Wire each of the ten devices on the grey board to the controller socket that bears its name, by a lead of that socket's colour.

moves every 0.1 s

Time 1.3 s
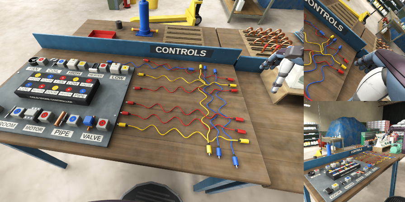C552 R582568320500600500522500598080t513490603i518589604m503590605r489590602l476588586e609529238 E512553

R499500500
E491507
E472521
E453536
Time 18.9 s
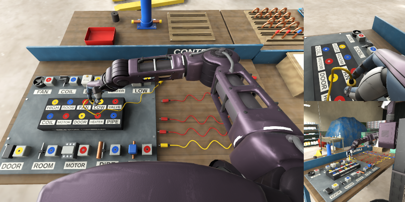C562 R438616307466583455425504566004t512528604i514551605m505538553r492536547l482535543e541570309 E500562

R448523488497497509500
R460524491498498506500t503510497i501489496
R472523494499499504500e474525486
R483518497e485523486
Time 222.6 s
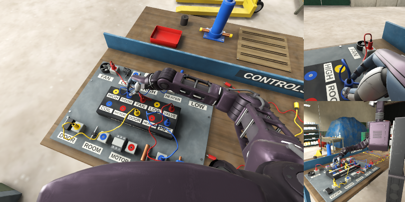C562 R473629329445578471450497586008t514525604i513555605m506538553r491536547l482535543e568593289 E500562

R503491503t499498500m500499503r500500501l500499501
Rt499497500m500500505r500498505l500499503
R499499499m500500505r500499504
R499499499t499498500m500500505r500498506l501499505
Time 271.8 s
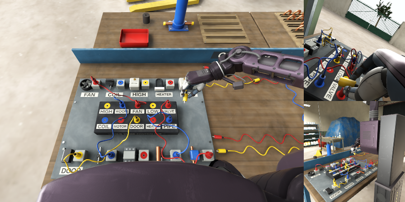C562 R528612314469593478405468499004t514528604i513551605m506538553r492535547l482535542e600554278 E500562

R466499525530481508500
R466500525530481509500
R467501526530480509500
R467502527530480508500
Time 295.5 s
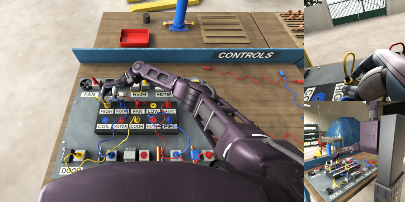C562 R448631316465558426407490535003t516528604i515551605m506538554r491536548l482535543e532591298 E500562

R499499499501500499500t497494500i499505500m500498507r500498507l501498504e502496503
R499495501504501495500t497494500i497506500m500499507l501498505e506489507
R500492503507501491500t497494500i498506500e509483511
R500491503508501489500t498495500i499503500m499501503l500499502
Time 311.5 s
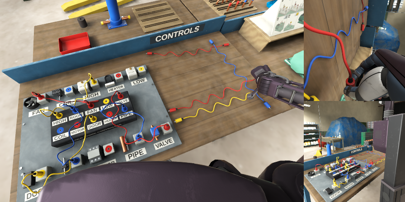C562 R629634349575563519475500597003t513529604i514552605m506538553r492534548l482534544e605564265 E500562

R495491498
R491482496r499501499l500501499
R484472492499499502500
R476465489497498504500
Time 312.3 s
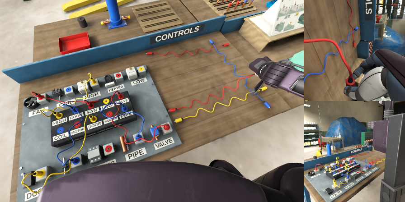C562 R608615340566573518468506595003t513529604i514552605m506538553r491535547l482535543e611553254 E500562

R437492471489493511500
R436497471488492512500
R436499470487491513500e500496505
R435499470487491515500t502510497i501488496r500501500e498496509
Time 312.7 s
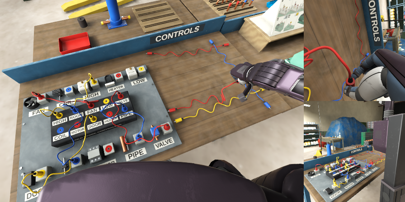C562 R582613327551585512456514589003t513529604i514552605m506538553r491535547l482535543e611551253 E500562

R435499471486491515500
R435500471485491515500
R434500471485490516500
R435500471485490516500
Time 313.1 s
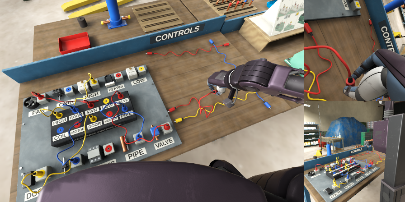C562 R555612315531595500441519578004t514529604i513552605m506538553r491536547l482535543e609551260 E500562

R434500471485490516500e488502530
R434500471485490516500
R434500472486490516500
R434501471486491516500
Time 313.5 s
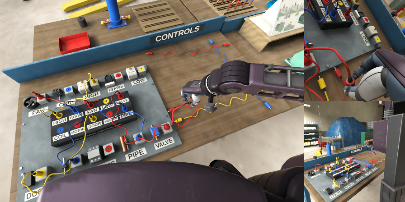C562 R528612303511598484426519565004t514529604i513552605m506538553r491536547l482535543e603553274 E500562

R434501471486491515500
R435501471486491515500e468515537
R433501471486491515500
R434501471487492514500
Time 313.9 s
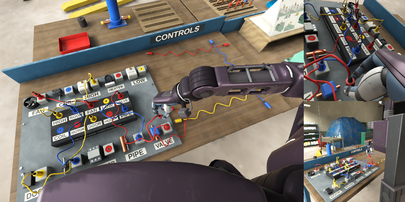C562 R501613291494594466415514551004t514529604i513552605m506538553r491536547l482535543e590560289 E500562

R434502471488492513500
R435504472489493512500
R439510473491494511500
R443517475492495510500
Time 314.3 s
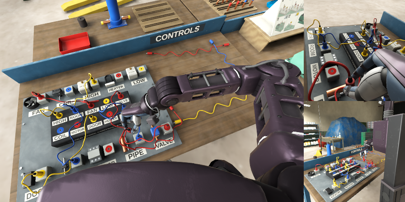C562 R475614279484586451408506540004t514529604i513552605m506538553r491536547l482535543e570573300 E500562

R451525478493496508500
R459530482495497507500t500511497
R470529486497498505500e473524495
R479526491498499503500e481517495
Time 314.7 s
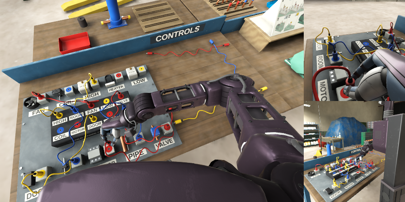C562 R458625272479580443406500534004t513528605i513552605m506538553r491536547l482535543e555586299 E500562

R488519495
R493512497
R497506499
hold
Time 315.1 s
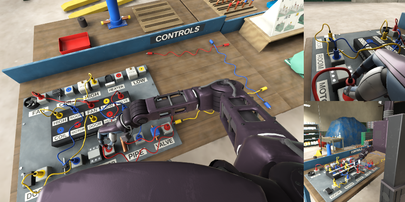C562 R455631270479579442406499534004t513528605i513552605m506538553r491536547l482535543e552589298 E500562

hold
hold
hold
hold
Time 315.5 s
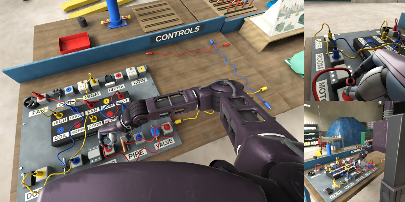C562 R455631270478579442406499534004t513528605i513552605m506538553r491536547l482535543e552589298 E500562

hold
R500501499
hold
hold
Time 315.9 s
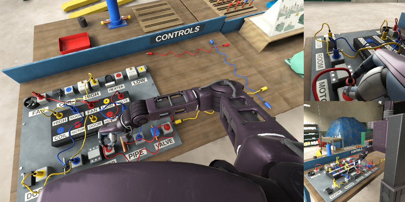C562 R455631270478579442406499534004t513528605i513552605m506538553r491536547l482535543e552589298 E500562

hold
hold
hold
R499500499500500499500
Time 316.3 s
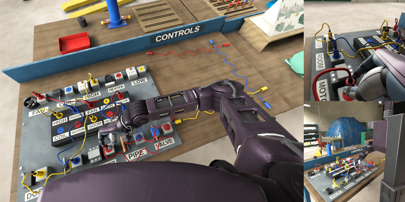C562 R455631270478579442406499534004t513528605i513552605m506538553r491536547l482535543e552589298 E500562

R498501498
R498502498499500499500
R499503499
R499503500
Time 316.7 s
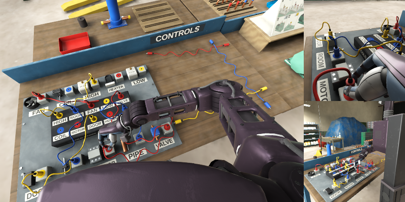C562 R455632270479578442406501534004t513528605i513552605m506538553r491536547l482535543e552590298 E500562

R499503500
R500503499501500500500
R500503499
hold
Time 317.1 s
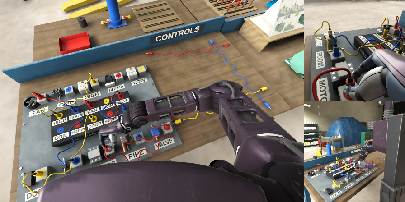C562 R455633270479579442406500534004t513528605i513552605m506538553r491536547l482535543e552590298 E500562

R499502499500500500500
hold
hold
hold
R500501500t500513495i502486495
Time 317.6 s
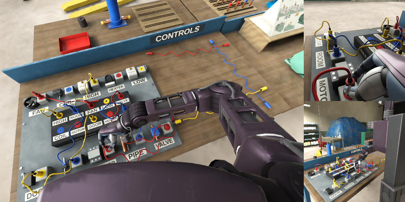C562 R455633270479579442406500534004t513528605i513552605m506538553r491536547l482535543e552590298 E500562

R500501500500500499500t501521491i504480491
R500503500i504479491
R499504499500500500500t502522491i504478490
R500504499500500501500
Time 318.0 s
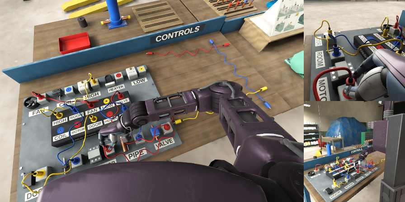C562 R455633270479579442406500534003t513529604i513551605m506538553r491536547l482535543e552590298 E500562

R500505500
hold
hold
R499503499
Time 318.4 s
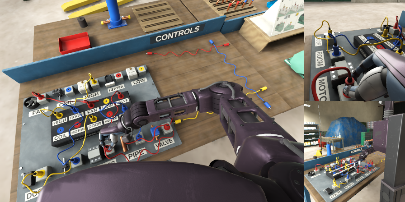C562 R455634270478579442406499534003t514529604i515551605m506538553r491536547l482535543e552591297 E500562

hold
hold
R499503499500500498500
R498503499499500497500
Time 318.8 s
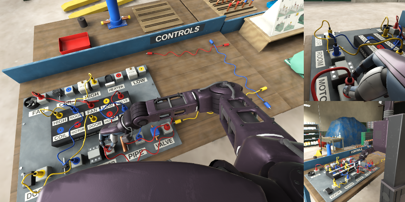C562 R455634270479579442406500534003t514529604i515551605m506538553r491536547l482535543e552591297 E500562

hold
R499504500500500500500
R500505500
hold
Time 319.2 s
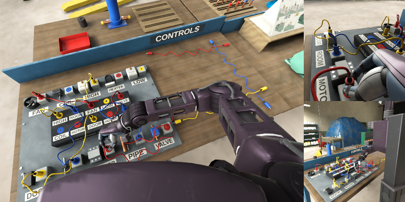C562 R455634270479579442406501534003t515529604i515551605m506538553r491536547l482535543e551590298 E500562

R499505499
hold
hold
hold
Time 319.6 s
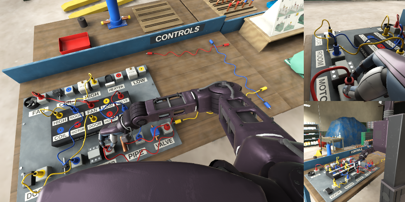C562 R455634270479578442406501534003t515529604i515551605m506538553r491536547l482535543e551591298 E500562

R499501500t500512496i501489496
R499498500t500499500i500499500
Rt500498500i500502500
R499498500t500496500i500504500
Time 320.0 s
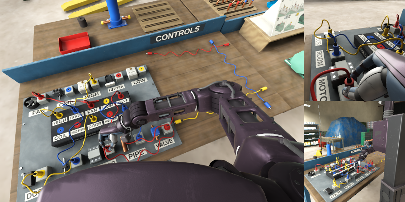C562 R455633270480579442406501534007t515526605i515553605m506538553r491536547l482535543e552590297 E500562

R500493503
R501488507500500501500
R500490506i500499500
Rt499498500i499499500m500499503r500500501l500499501
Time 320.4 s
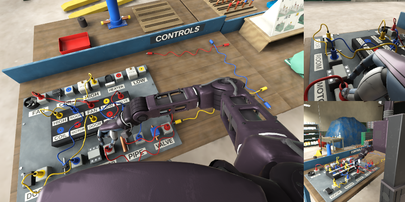C562 R455630272479578442406500534010t514524605i515555605m506538553r491536547l482535543e552588299 E500562

Ri499500500m500500505r500498505l500498505
Ri498502500m500500505r500499504l500499504
R500501498t499499500m499500505
R500501493m499500504r500500502l500500501
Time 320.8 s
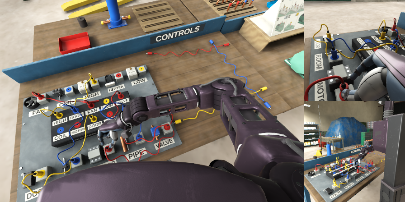C562 R455630272479578442406500534012t513522605i513556605m505537559r492535551l482534547e552588299 E500562

R499501489m500499503l500500501
R499500491m500500503
Rr500500502l501500501
Rm500500501l501500501
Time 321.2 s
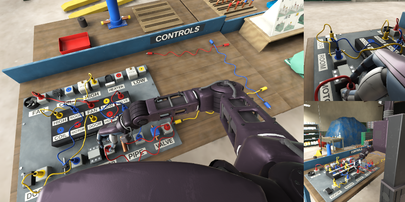C562 R455630269479578442406500534012t513522605i513557605m505537562r492534553l482533548e552590298 E500562

Rt499505500i500496500r500499503l501499502
hold
Rt500505500i500496500
Rt500505500i500496500
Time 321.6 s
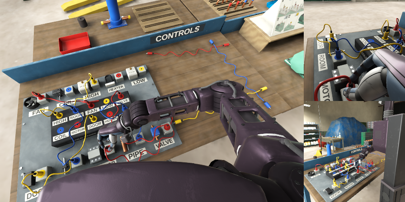C562 R455630269479578442406500534005t513527605i513553605m505537562r492533556l482532550e552590298 E500562

Rt500505500i500496500
Rt500505500i500496500
Rt500505500i501495500
Rt500502499i500498499
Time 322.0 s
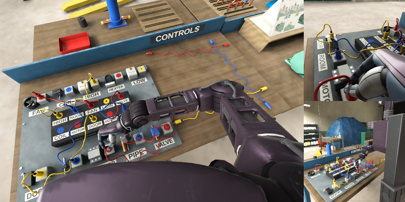C562 R455630269479578442406500534000t513531605i513550606m505537562r492533556l482532550e552590298 E500562

Rt500506498i501495498m500500499r500501498l500501499
Rm500500497r500500497l500500498
R499501500t501507498i501494499
R497502501t500505498i500496499m500500497r500500498l500500498
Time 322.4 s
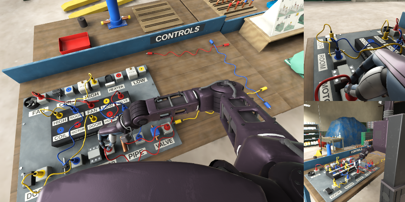C562 R455630269479578442406500534000t513532604i514548605m505537560r492533553l482533548e552590298 E500562

R496503502m500500497r500500498
Rt500506498i501495498l501501498
Rt500507498i501494498m500500498r500500498
R499502500t500508498i501493498m500500498l500501498
Rt499509497m500500498r500500498
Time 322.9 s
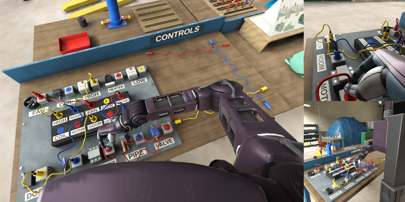C562 R454630270479578441406500534000t514532604i514548605m505537557r492534551l482534546e551590298 E500562

R499503500t499510497i501491497m500500498r500500498l500500498
R500505500m500500498l500501498
R501509500m500500498r500501498
R501512500501500499500m500501498
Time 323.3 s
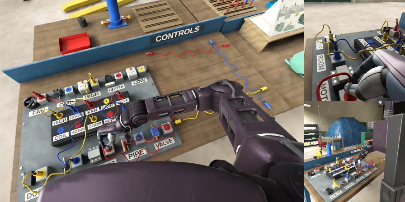C562 R454630270478578441406499534000t514533604i513548605m506537554r492534549l482535544e552590298 E500562

R502513500
R501510500
R501510500t499510496r500501499
hold
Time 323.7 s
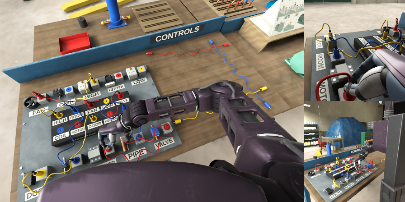C562 R454632270478578442406499534000t515532604i514547605m506538553r492535547l482535543e552590298 E500562

hold
R500503499500500499500t499508497i501493497
R500498499t498500499i500501499m500500503r500499502l500500501
R499497499500500500500t498491500i499508500m500498506r500499504l501498505
Rt499488501i499511501m500499505r500499507l501498506
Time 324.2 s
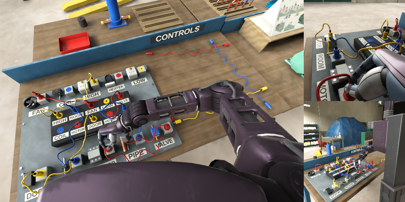C562 R455631270478578442406499534001t513530604i514549604m506537556r492535549l482534545e552590297 E500562

Rt499488500i499511501r500499506
Rt499493500i499506500m500500502l500500503
Rt500497500i500502500
Rm500500502l500500501
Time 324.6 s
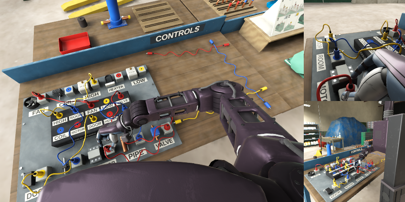C562 R455631270478578442406499534016t512519604i513560605m506536560r492534555l482533550e552590297 E500562

R500499501m500500502
R501492505m500500503
R503485512
R503480524
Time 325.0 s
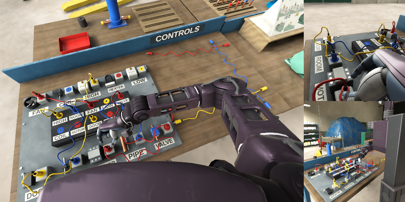C562 R456627273478578442406499534016t513519605i513560605m506536562r492534555l482533550e553587299 E500562

R504480535502499500500e504469516
R508484545509496501500e508467515
R516489549518494502500e515471509
R530493544525494502500e528476501
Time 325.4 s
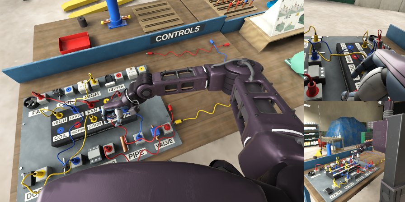C562 R461621292479587455404492528016t513519605i513560605m506536563r492534555l482533550e557575304 E500562

R544495538530494502500
R551497529533496500500
R551498524535499498500
R549500520535503495500
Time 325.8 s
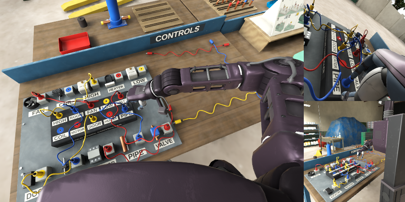C562 R482620306482598500403482517016t513519605i513560605m506536563r492534555l482533550e575568298 E500562

R547501518533506493500
R546502518533509490500
R545503518532510488500
R547507515531512486500
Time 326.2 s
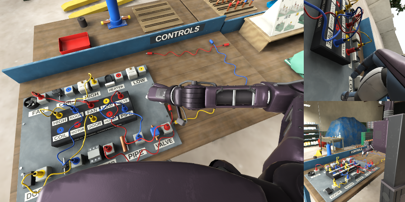C562 R503621315499589545403488522016t513519605i513560605m506536563r492534555l482533550e590572285 E500562

R547512509529513485500
R545521499526513484500
R540528489523512485500e509524467
R529529481517509488500
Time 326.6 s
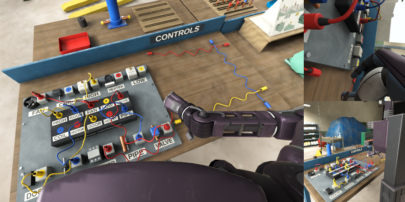C562 R522629314526566570407497537016t513519605i513560605m506536563r492534555l482533550e596581270 E500562

R518526479511506492500
R510519483505503496500
R505513488
R502507494500501499500
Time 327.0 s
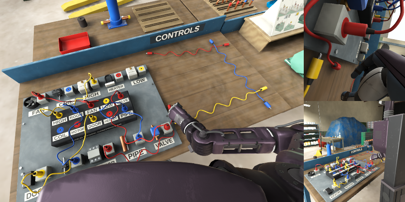C562 R526635308532560573408500540016t513519605i513560605m506536563r492534555l482533550e597586263 E500562

hold
hold
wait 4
R499499501
hold
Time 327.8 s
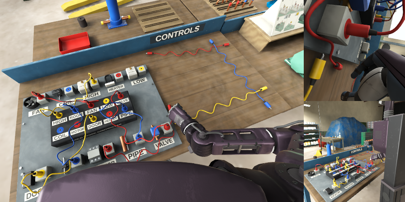C562 R526636308533560573409500541016t513519605i513560605m506536563r492534555l482533550e597586263 E500562

R499500500
hold
R499499500500499500500
R499493503499495500500
R499489506498489500500
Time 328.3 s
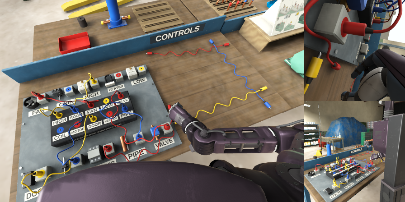C562 R526634309529561574407500536016t513519605i513560605m506536563r492534555l482533550e597585263 E500562

R500490508496479500500
R501494507494471500500
R502499506493467501500
R502502505493467501500
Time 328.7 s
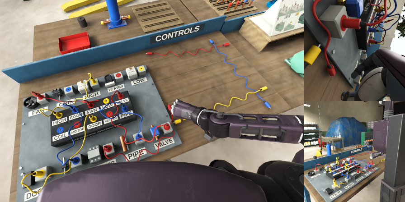C562 R526632312498567575400501496016t513519605i513560605m506536563r492534555l482533550e604571262 E500562

R501506507495476501500
R500509508497488501500
R499508505498495500500
hold
